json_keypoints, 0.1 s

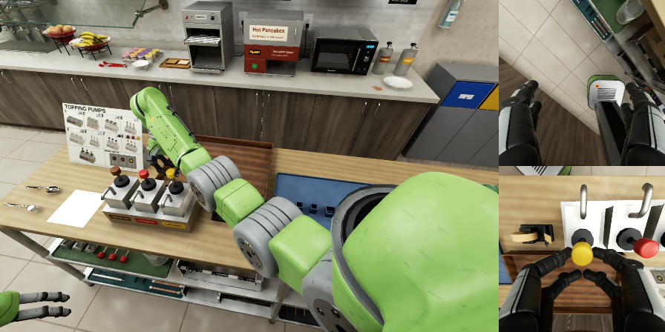R 697 -133 249, 0 0 -100, 68 73 0, 25, tips 19 -20 147, 18 21 146, -18 9 142, -18 -8 142. L 469 319 189, 0 0 -100, 0 -100 0, 126, tips 18 74 147, 18 -74 147, -18 -74 147, -18 74 147. Base. Head -35 45. Camera 102 -46 804, 58 -41 -71, -57 -82 0
{"right": {"points": [697.1, -132.8, 368.7, 681.3, -149.5, 248.8, 712.1, -116.5, 248.7], "thumb": [19.1, -20.0, 146.7], "index": [18.4, 21.1, 146.2], "middle": [-18.4, 8.7, 142.4], "ring": [-18.4, -8.0, 142.0]}, "left": {"points": [469.5, 318.4, 309.1, 469.4, 245.6, 188.9, 469.5, 391.7, 189.2], "thumb": [18.4, 74.0, 146.6], "index": [18.4, -74.1, 146.5], "middle": [-18.4, -74.1, 146.5], "ring": [-18.4, 74.1, 146.5]}, "base": [0.0, 0.0, 0.000], "head": [-0.611, 0.785]}

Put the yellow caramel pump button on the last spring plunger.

{"right": {"points": [697.3, -133.1, 357.7, 686.5, -144.5, 237.8, 707.4, -122.2, 237.7], "thumb": [19.0, -9.9, 143.5], "index": [16.4, 6.4, 141.4], "middle": [-18.4, 8.0, 142.2], "ring": [-18.4, -7.3, 141.8]}, "left": {"points": [469.5, 318.5, 309.1, 469.4, 245.6, 188.9, 469.5, 391.7, 189.2]}, "base": [0.1, 0.1, 0.000]}
